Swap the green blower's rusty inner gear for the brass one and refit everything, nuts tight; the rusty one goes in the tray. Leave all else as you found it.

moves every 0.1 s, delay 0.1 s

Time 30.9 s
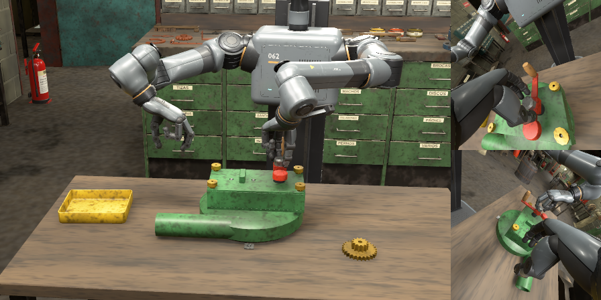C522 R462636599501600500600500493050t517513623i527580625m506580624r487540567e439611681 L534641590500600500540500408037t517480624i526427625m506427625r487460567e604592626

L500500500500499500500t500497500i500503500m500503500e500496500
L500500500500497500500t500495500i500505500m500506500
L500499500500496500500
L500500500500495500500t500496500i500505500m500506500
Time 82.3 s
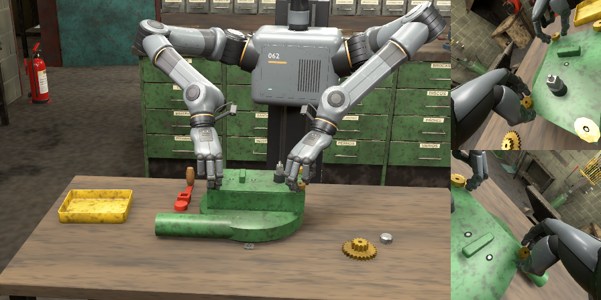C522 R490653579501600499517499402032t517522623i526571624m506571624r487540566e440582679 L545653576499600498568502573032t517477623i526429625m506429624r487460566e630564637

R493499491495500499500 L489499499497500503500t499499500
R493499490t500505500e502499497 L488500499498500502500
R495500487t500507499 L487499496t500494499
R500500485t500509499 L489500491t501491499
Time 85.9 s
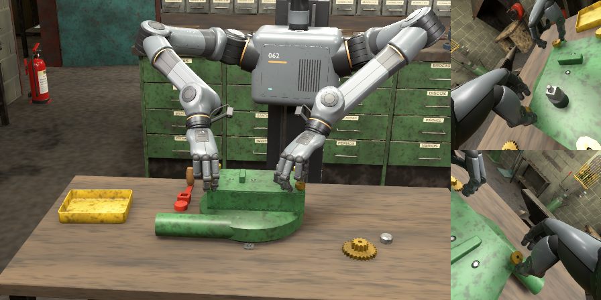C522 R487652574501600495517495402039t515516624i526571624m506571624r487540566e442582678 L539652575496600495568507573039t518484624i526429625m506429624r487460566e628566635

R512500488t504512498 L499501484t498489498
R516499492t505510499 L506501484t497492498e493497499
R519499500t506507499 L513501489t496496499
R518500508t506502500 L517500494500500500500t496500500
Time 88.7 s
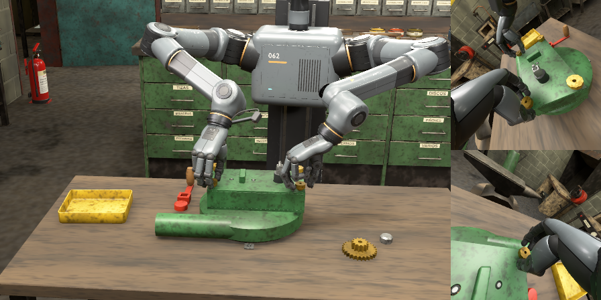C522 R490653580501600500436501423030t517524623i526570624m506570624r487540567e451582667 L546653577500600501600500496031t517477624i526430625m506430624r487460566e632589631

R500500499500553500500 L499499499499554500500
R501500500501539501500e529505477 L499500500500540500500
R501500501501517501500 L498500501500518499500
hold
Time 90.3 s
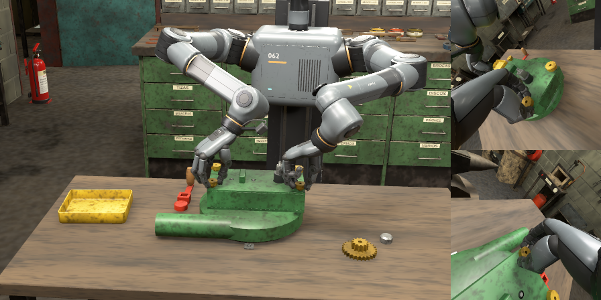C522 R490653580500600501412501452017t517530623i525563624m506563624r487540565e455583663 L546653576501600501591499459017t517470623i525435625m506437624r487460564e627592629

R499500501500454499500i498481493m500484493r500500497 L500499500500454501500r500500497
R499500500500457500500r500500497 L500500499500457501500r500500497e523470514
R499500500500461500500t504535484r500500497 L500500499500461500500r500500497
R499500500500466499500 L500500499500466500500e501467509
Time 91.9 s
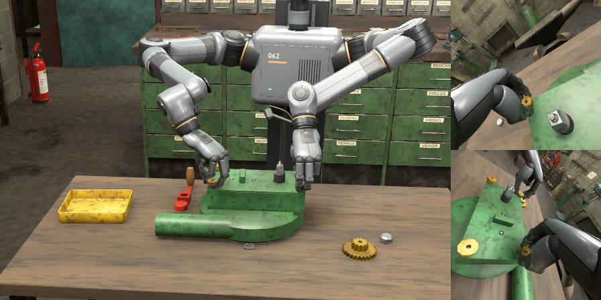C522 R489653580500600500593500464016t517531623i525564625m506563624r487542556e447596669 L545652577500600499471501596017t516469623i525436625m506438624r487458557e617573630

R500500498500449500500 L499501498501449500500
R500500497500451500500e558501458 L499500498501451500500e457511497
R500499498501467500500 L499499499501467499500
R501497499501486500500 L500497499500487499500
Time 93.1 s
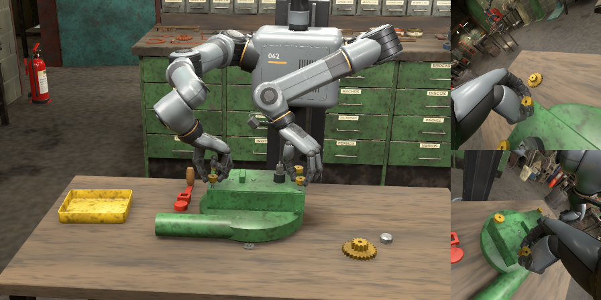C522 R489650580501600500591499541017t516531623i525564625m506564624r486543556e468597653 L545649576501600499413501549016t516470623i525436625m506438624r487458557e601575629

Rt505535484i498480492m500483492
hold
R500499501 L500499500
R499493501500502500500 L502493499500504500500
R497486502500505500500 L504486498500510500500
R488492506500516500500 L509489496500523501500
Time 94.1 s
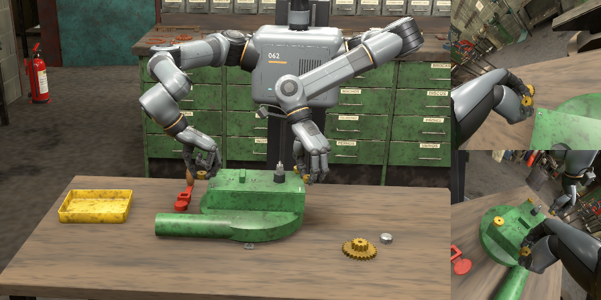C522 R479652585500600500600500494017t516531623i525564624m506564624r486543556e444595672 L551648572500600500456500590016t516470623i525436625m506438624r487458557e623571632

R468529516499544499500 L519525491500549501500e547512511
R467529516499544500500 L519528491500549501500e540514511
R467529516500543500500 L518530491500548501500e529513509
R474526513500534500500 L515528491500541501500e516510505
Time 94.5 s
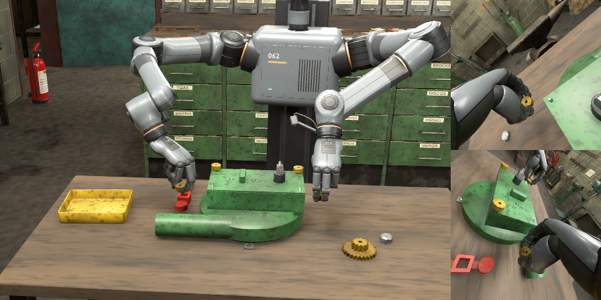C522 R464664591500600501575501434016t516531623i525563624m506564624r486543556e433592691 L559659569501600500527500596016t516470623i525436625m506438624r487458557e639576636

R483522508499523500500 L511525493500532501500e504504501
R487519505499517500500 L509522494500526501500e491495497
R488518505500514500500 L509521495500523500500e484491495
R492519505500510500500 L507524495499519500500e489506493
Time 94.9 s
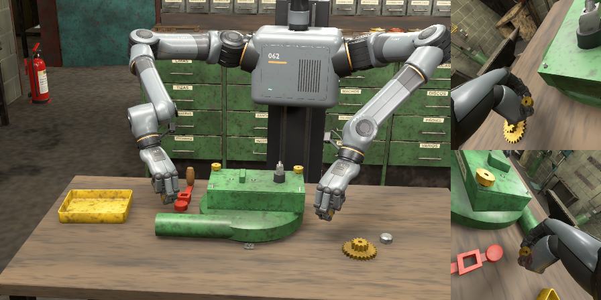C522 R457674594500600500548500412016t516531623i525563624m506564624r486543556e431592696 L564670566500600501568499573016t516470623i525436625m506438624r487458557e636576635

R496520503500506500500 L504527497499514500500e498522493
R499516501 L504523499500507500500
R500510500 L502515499t506467485i498521492m500515493r500499499
R500507500 L500508500
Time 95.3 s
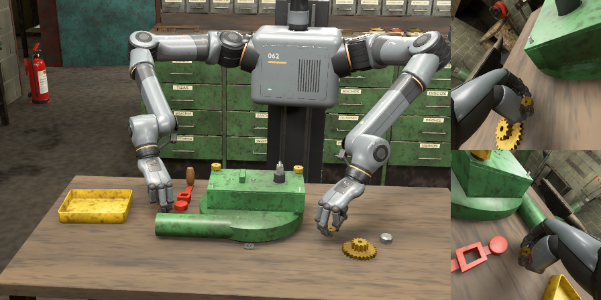C522 R455681595500600501541501409016t516531623i525563624m506564624r486543556e431594696 L565681565500600501580500560016t516470623i525436625m506438624r487458557e636583633

R499506500 L500506501
R500503500 L500504500t505469487i498520492m500514494
Lt504476491i499516494m500510496
Lt504477492
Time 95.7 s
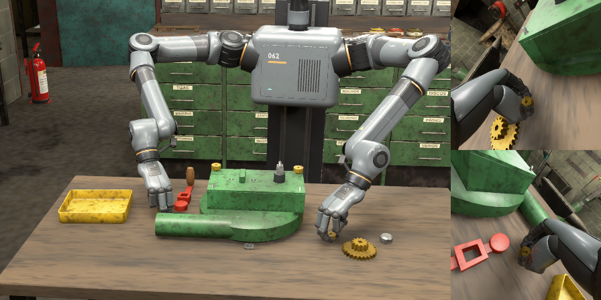C522 R455683595500600501541501409016t516531623i525563624m506564624r486543556e431595695 L565683565500600500580500560017t517470623i525436625m506438624r486457556e635584633

hold
Rt504527490i499485495m500487495 L500500500500501500500t503482494i499512496m500508497
Rt501510498i500495499m500495499 Lt501493498i500504499m500503499
R500500500t500499500i500501500m500501500 L500499500t500500499i500499500m500499500
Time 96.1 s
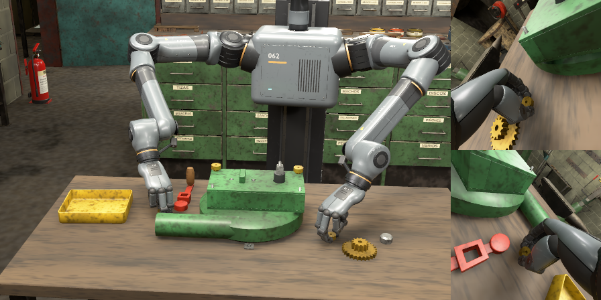C522 R455683595500600501541500409017t516530623i525564625m506564624r486543556e431595695 L565683565500600500580500560018t517471623i525436625m506438624r486457556e635584633

Rt500499500i500501500m500501500 Lt500501500i500499500m500498500
Rt500499500i500502500m500502500 L500499500t500501500i500498500m500498500
R500499500t500499500i500502500m500502500 Lt500501500i500498500m500498500
R500498500t500495500i501506500m500506500r500499502 L500498500t500505500i501494500m500494500r500501502
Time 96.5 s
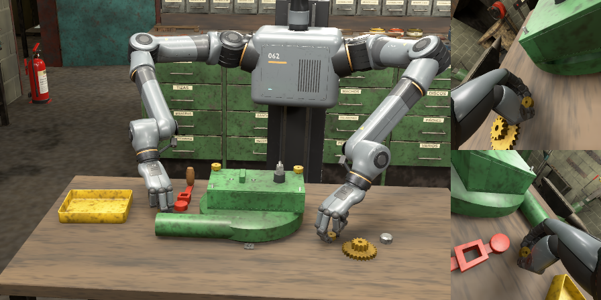C522 R455683595500600501541501409022t516527624i525566625m506566625r486543556e431595695 L565683565500600500580500560023t517473623i525433625m506435624r486457556e635584633

R500491500t500489500i501510500m500511500r500499505 L500490500t500510500i501491500m500490500r500501505
R501483500500501500500t500491500i501508500m500508500r500499505 L500480501500501500500t500508500i501493500r500501505
R503475501500505500500t500495500i500504500m500504500r500499505 L499469504500506500500r500501505
R507470503500510500500r500499505 L497462509500512500500r500501505
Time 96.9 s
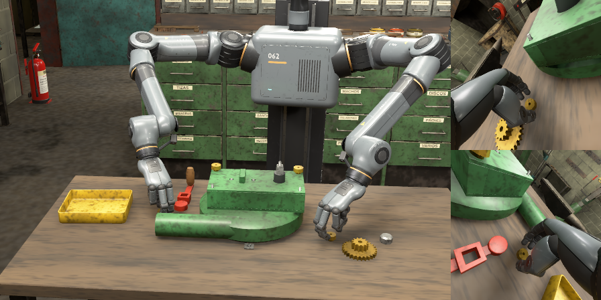C522 R455678595500600501539501408040t516519624i526575625m506576625r487542561e430592697 L565677565500600500581500558039t517481623i526425625m506426624r487458561e639582635

R513472505500517500500r500499504e497494514 L494463514500520499500t500500501r500501505
R518476506500524500500r500499503e496502515 L492467518500527499500
R521478506500529500500e497506509 L490469520501532500500
R525475506500535500500 L488471524501539500500r500500501
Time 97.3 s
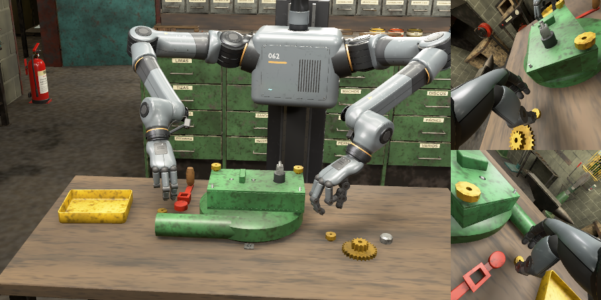C522 R461666597500600501512501401041t516518624i526575625m506576625r487540566e429591703 L562661571501600500596499529041t516482624i526425625m506425624r487460566e643582637

R528473507500541500500 L487473528501546500500e488509492
R530472508500543500500 L486477530501549500500e479505489
R531473508500543500500 L485481530501549500500e473504487
R531475508500543500500 L485486531501549500500e470507486
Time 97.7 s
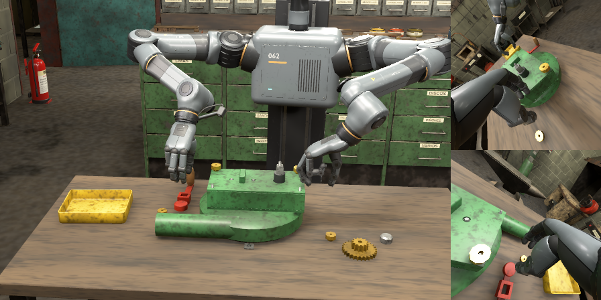C522 R473655601500600500453501412041t516518624i526575625m506576625r487540566e432593694 L557650583500600500592500462040t516482624i526425625m506425624r487460567e636585633

R530479508501542500500e522498452 L485489530501549499500e467506488
R530482508501541500500e526496452 L486490530501548499500e464502489
R528485508502538500500e529488457 L486490529500545499500e466499491
R522489507502530500500e526480467 L488493524500537499500e471499494
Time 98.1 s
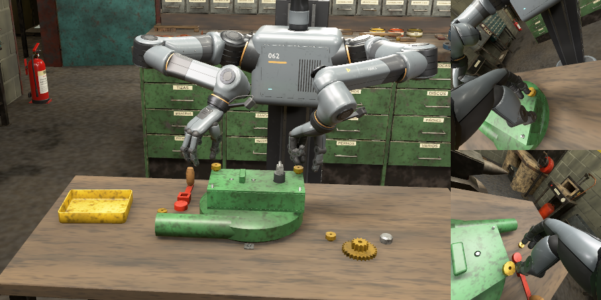C522 R486646604501600500410501456041t516518624i526575625m506576625r487540566e442591675 L550645596500600500544500410040t516482624i526425625m506425624r487460567e623586628

R515493505501521501500e521479478 L492495517500527499500
R508497503501511501500e513487488 L496497509501514499500
R503499500
L499500500500500500500
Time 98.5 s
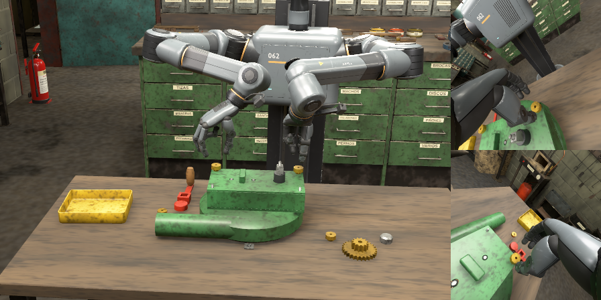C522 R491643606500600500402500481041t516518624i526575625m506576625r487540566e448585670 L547642602501600501512500401040t516482624i526425625m506425624r487460567e617586627

hold
R500502501500500499500t501504500i500496500m500497500 L500502501t500496500i500504500m500503500
R501509501t501506499i500497499e501496500 L501509501t501494499i500503500
R501516501t502518497i499491499m500492498r500500498e502495499 L501517501t502481496i499509498m500508498r500500498
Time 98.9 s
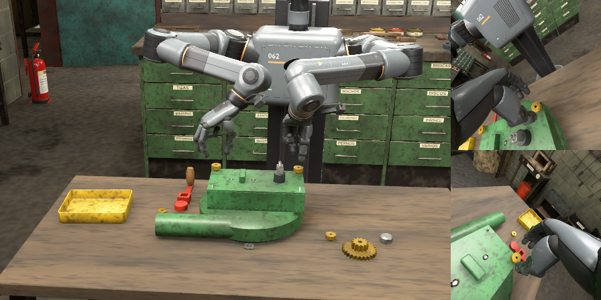C522 R491644606501600501402501481038t517520624i526573625m506574625r487540566e448585670 L547643603500600500512500401037t517480624i526426625m506427624r487460567e617587627

R500518500t500502500i500498500m500499500r500500501e502499498 L500520501t500496499i500502499m500502499r500501500
R500518500t501512497i499493499m500493498r500500499e499505499 L500519500t501487497i499507499m500506498r500500498
R500515501t499493501i500503500m500501501r500500501 L500514500499500501500t499509502i500497501m500498501r500500501
R500510501 L500509500
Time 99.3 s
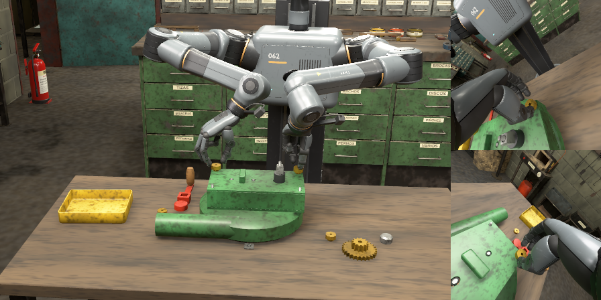C522 R492652606501600501402501481020t518531622i525567624m506568623r487540566e448586669 L547651603500600500512500401019t518468622i525433624m506432623r487460565e617590627

Rt499491502r500500501 L500506501500500500500t499511502
Rt500496501 L500503500
Rm500501500 Lt500501500
hold
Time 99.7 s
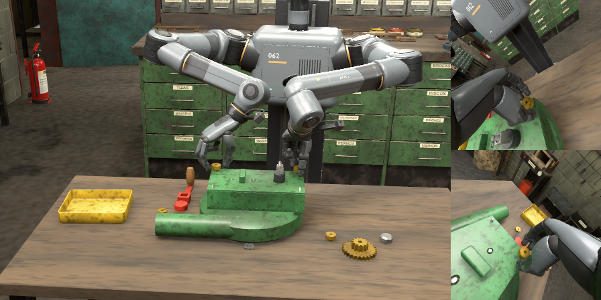C522 R492654606501600501402501481032t517522624i526571624m506570624r487540567e448586669 L547653603500600500512500401033t517478624i526429624m506429624r487460567e617591627

hold
R500500500t500501500
L500499500
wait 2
Rt500501500i500501501 Lt500499500
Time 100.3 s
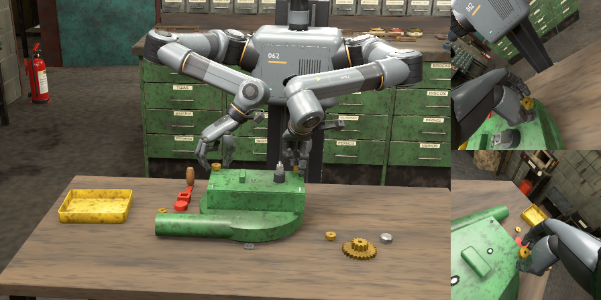C522 R492653607501600501402501481032t517523624i526572624m506571624r487540567e448586669 L547653603500600500512500401032t517478624i526429624m506429624r487460567e617590627

Rt500506500i500496500m500494500 L499499500t500494500i499506500m500505500
Rt500512500i499490500m500488500 Lt500488500i499511500m500511500
Rt500511500i499488500m500488500 Lt500488500i499512500m500511500
Rt500504499i500498500m500499499 Lt501495498i500502499m500501499
Rt503522491i499491496m500493495r500500498 Lt503478491i499510495m500506495r500500498
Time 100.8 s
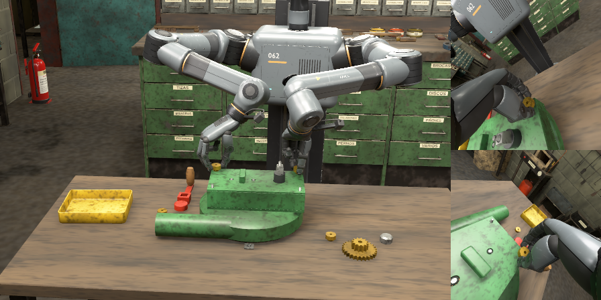C522 R492653607501600501402501481020t516528625i525565626m506564626r487540567e448586669 L547652603500600500512500401020t516472624i525435626m506437625r487460567e617590627

Rt505538481i499483492m500484490r500500497 L501501500t505462481i499518492m500514491r500500497
Rt506543476i498479491m500481489 Lt506458477i498522491m500518491
Rt507541478r500500497 Lt507458478i498524491m500519491r500500497
Rt507542477i498477491m500479490r500500497 Lm500520491r500500497
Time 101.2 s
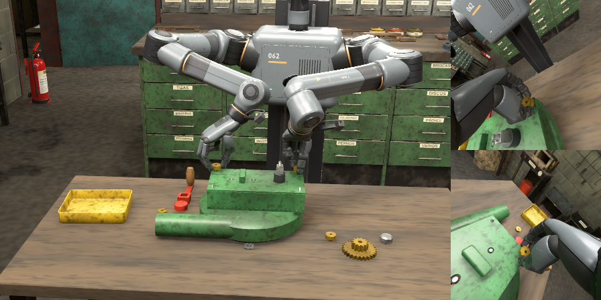C522 R492654606501600501402501481016t516532623i525565624m506564623r487540563e448586668 L547653602500600500512500401017t515469622i525435624m506436623r487460563e617590627

hold
Rr500500497 Lr500500497
hold
hold
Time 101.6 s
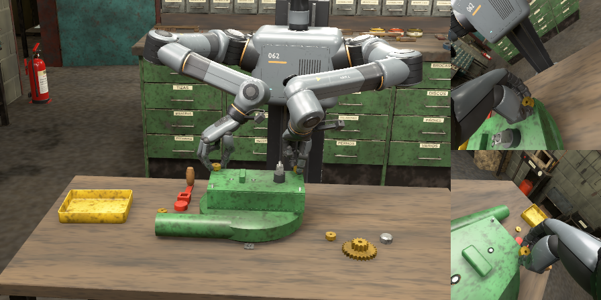C522 R492654606501600501402501481016t516532623i525565624m506564624r487540560e448586668 L547653603500600500512500401017t515469623i525435624m506437623r487460560e617590627

R499499500500498500500t508542477r500501498 L500499501500498500500t509458477r500499498
R499499500500496500500 L500499501500496500500
R499499500500492500500 L500499501500492500500
R499499500500488500500r500501499 L500499501500488500500r500499498
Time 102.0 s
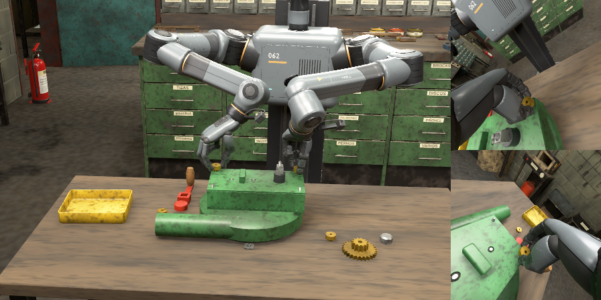C522 R492654607501600501403501475016t516532623i525565624m506563624r487541558e447586669 L547653603500600500519500402017t516469623i525435624m506437623r487459558e619590627

R499499500499475500500 L500500501500475500500
R499499500499457499500 L501500501500457500500e537490510
R499499500500446499500r500501499e473491543 L501499502500446500500t508461480i498522491m500517492r500499499
R499499500500442500500 L501500502500442500500t508460479i498523491m500518491r500499500
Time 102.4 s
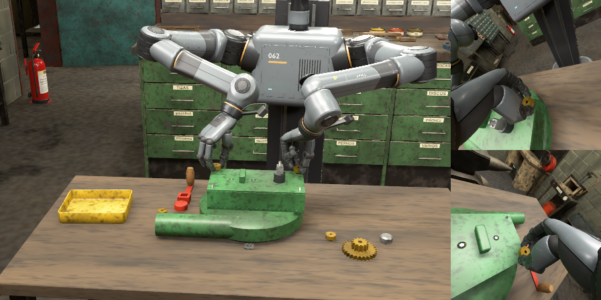C522 R492654607501600502432502427016t517531623i525565624m506563624r487542557e439584681 L547653603501600499569499427017t516469623i525435624m506437623r486458556e632587631

R499499500499445500500 L500500502500445500500t508458477i498524490
R499499500499450500500 L500500502500451500500m500519491e529475521
R499499500499454500500 L500500501500456500500
R500499500499461499500e496490519 L500500501500462501500e508472515
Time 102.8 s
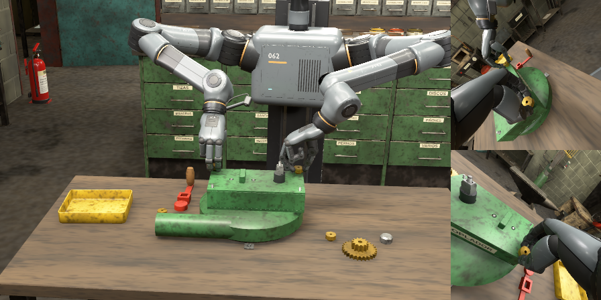C522 R491654607500600501502501400016t517531623i525565624m506563624r486543557e432582697 L548653603502600500600498495017t515469623i525435624m506437624r486457556e645577640

R500499499500468499500 L500500501500467501500
R500499499500470500500 L500500502500470500500
R500499500500470500500 L499500502500471500500e508504504
R500500500500468500500 L499500502500468500500e513525499
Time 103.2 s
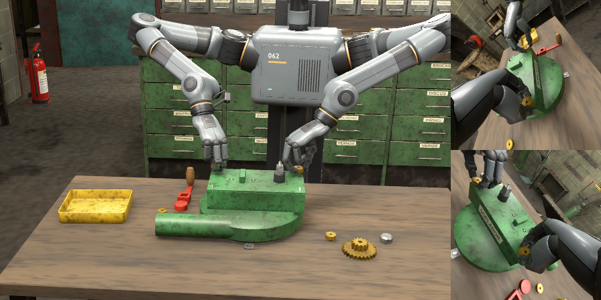C522 R491653607500600501547501412016t517532623i525565624m506563624r486543557e432579700 L548653603501600500591499541017t515469623i525435624m506437624r486457556e647571644

R500500499500466500500 L499500502499466500500e511533496
R500500499500464500500e502508486 L498500501499464500500
R500500499500460500500e501523480 L498500501500460500500t510458477m500519490
R500500500501455500500 L498500501500456500500
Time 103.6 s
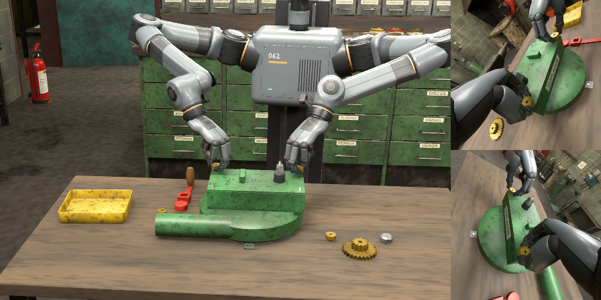C522 R491653607499600500586501449016t518531623i525565624m506562624r486543557e433582694 L547653603501600500556499583017t515469623i525435624m506437624r486457556e648581641

R501499500501450500500 L498500501500451500500
R501499500501445500500 L498500500500446500500
R501499500500453499500 L498500500499454499500
R501499500501476499500 L498499500499476499500
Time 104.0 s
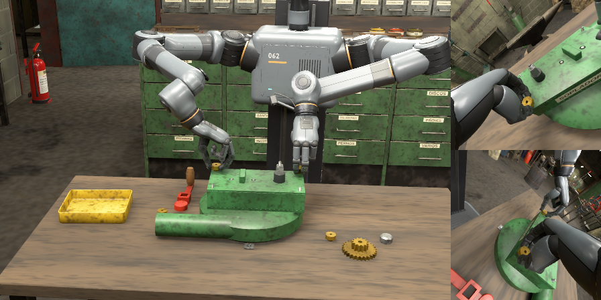C522 R491653606500600500598500520016t518531623i525565624m506563624r486543557e439591680 L547653603500600500487500599017t515469623i525435624m506437623r486457556e634584632

R501499501501493501500
hold
R501499501
R502499501501500499500t502526490i499487496m500489496 L499499499499500500500t506475490i499514495m500511495
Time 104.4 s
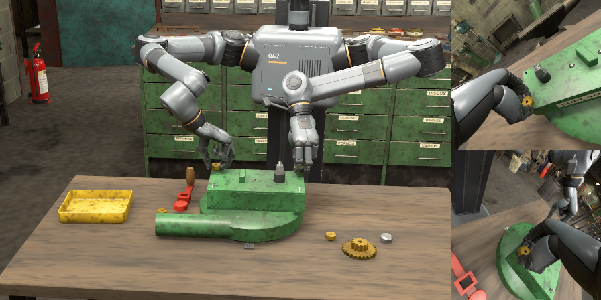C522 R491653606500600500597500525016t518531623i525565624m506562624r486543557e440591678 L547653603500600500481500598017t515469623i525435624m506437623r486457556e632584631

R504499501501500497500t500502500i500499500m500499500 L500499498497500499500t500498500i500501500m500501500
R507499500501499496500t500499500i500501500m500501500 L498499495496500499500t500501500i500499500m500499500
R511499496502499496500t500500499i500502500m500502500 L495499490495500499500i500498500m500498500
R514499494502500497500t500502499i500503500m500503500 L494499486t501499499i500497500m500498500
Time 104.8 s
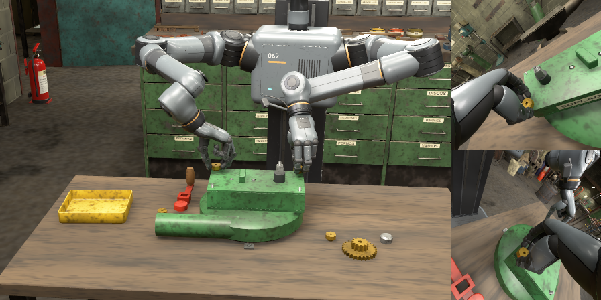C522 R493653606505600501597495526024t518524624i525566624m506563624r486543557e440592677 L546652602501600495481505598024t514476624i525434624m506436624r486457556e630585631

R517500496t500503499i500503500m500503500 L496500484498500500500t502498499i500496500m500497500
R517501500t500501499i501506500m500506500r500499503 L500500483t502500499i501494500m500494500r500501503
R518500504t501504498r500498506 L506500483t502497499i500496500r500501505
R516500509t502507499i500502501r500497507 L511500486t501494499i500499500m500497501r500501505
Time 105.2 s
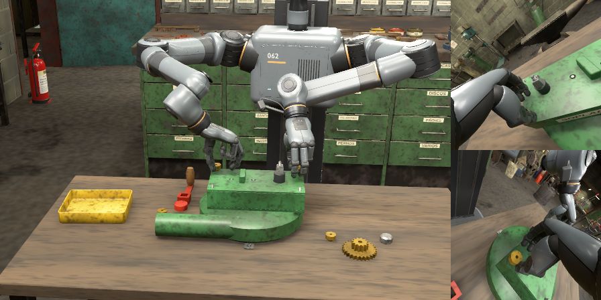C522 R498653605507600501596493525039t514515624i526571624m506569624r487542559e442593675 L544652596501600494481506598038t519484624i526428624m506430624r487458559e629585630

R511500514501500500500t504510499m500502501r500499506 L515500490t498492499m500499501r500501505e509496504
R504500517t506511499i500499500r500500504 L517500497t495492499r500501505
R496500518t508508500r500500503e492495513 L517500504t492492499r500501504
R489500515t508502501e493494511 L513500511t490499500r500501503
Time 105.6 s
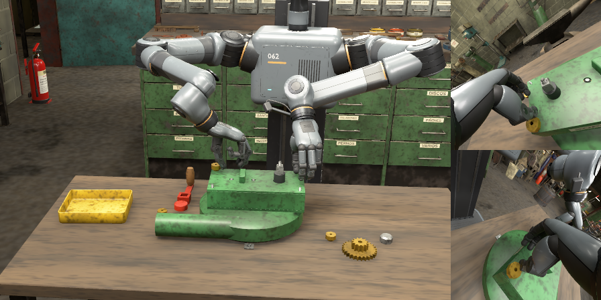C522 R501652609507600501596493526025t515529622i526571625m506571625r487540566e440592678 L550652593500600493480507598025t521470622i526429624m506429625r487459565e634584632

R486501508t506498501r500500501 L506501514t492504501
R484502501t504494501 L499502514t494508502
R484502496t501492502 L494502512t497510502
R487502493t498488502 L491501510500501499500t500511502
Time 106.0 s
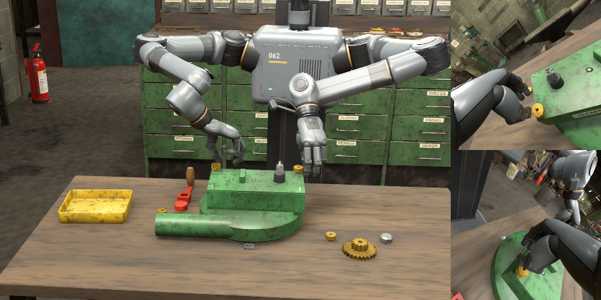C522 R496652611507600502596493526021t524534621i526571624m506571625r487540567e438591680 L551652599501600493480507598026t511471622i526429624m506429625r487460567e635584633

R491502489t495485503 L488501506t503510501
R494502486t492482503 L486501501t505507501
R499503485t491479503 L488501495t505503500
R505503485t485479503 L491502490t504499500
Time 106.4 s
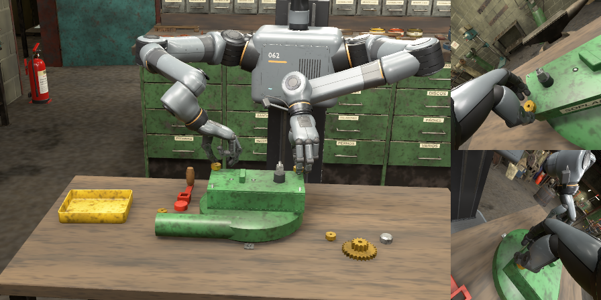C522 R494652608507600502597493525031t528524623i526571624m506571625r487540567e440592678 L546651601501600493481508598036t515482624i526429624m506429625r487460567e630585631

R511502487t483487500 L496502487t502496500
R515501496t488498499 L501501487
R514499504t497504499 L506499488t499493499
R510499509t503509500 L509499490t497491499
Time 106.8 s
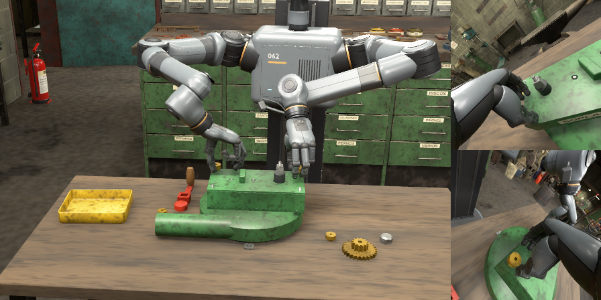C522 R499653605507600502596493525043t510512623i526571624m506571625r487540567e442593675 L545652596501600493481507598039t520485624i526429624m506429625r487460567e629585630

R507500511t507511500 L513500490t496489499
R504501514t510513500 L517500494t494489499
R499500517t512515500 L519500503t491490498
R494500517t516516500e493495511 L515500512t492497499e511496505
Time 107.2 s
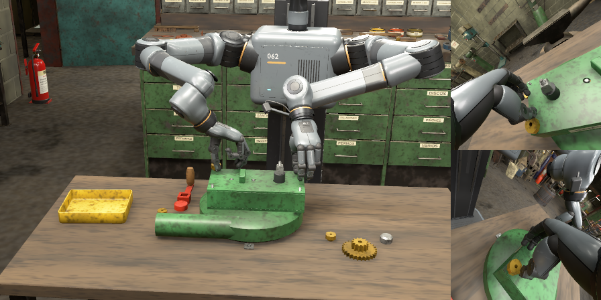C522 R501653608507600501596493527037t506517623i526571624m506571625r487540567e440593678 L550652592501600493480507598025t518471623i526429624m506429625r487460567e634585632

R487500514t517513500 L506499517t494501500
R481501507t516504500 L497498516t498504500
R481502498t508497501 L492500512t502505501
R488502492t502495501 L491501507t504507501
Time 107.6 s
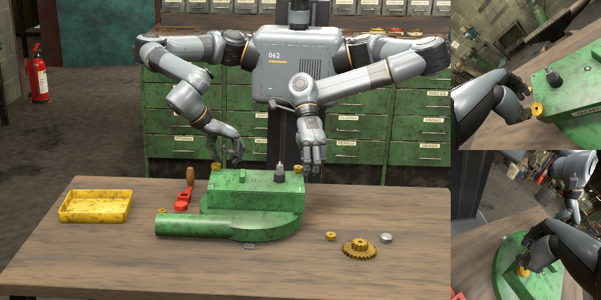C522 R495652611507600502596493526024t525531622i526571624m506571625r487540567e438592680 L551652599502600493481508598027t511472622i526429624m506429625r487460567e635584633

R496501489t495493501 L490500504t507507502
R500500489t495492501 L487500502t509504501
R503500487t492492501 L487500497t509500501
R508501487t491495501 L490501491
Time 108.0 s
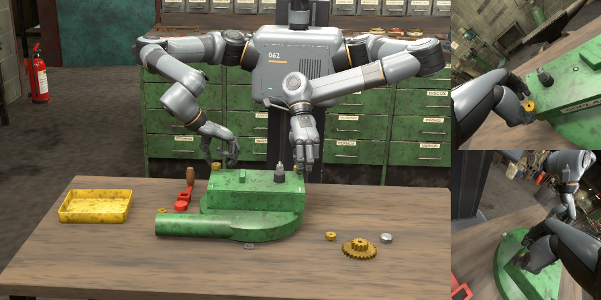C522 R494652607507600502597493525034t526521624i526571624m506571625r487540567e440593678 L546651601502600493482508598035t518481624i526429624m506429625r487460567e630585631

R513501490t490499500 L496501487t502497500
R514500493500499501500t489504499 L498500490501499500500t498497499
R510499492499499502500t491508499 L494500497503499501500t496497499
R500500493499500503500t495509499 L493500505503500501500t496497499
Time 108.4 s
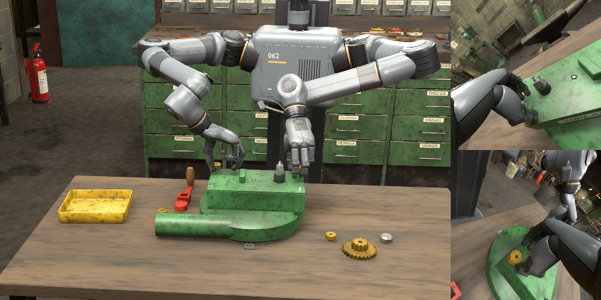C522 R498653603505600502596495526035t513519624i526571624m506571625r487540567e443593674 L543652597501600495480505598033t519478624i526429624m506429625r487460567e628586629

R489500498t501504500 L498500512t497498500e499495501
R483500506499500501500t505501500e495495508 L505500515501501500500t499500500e506496502
R485500513499500503500 L511500514503500500500e513497504
R491500513 L513500510503500501500e513498505
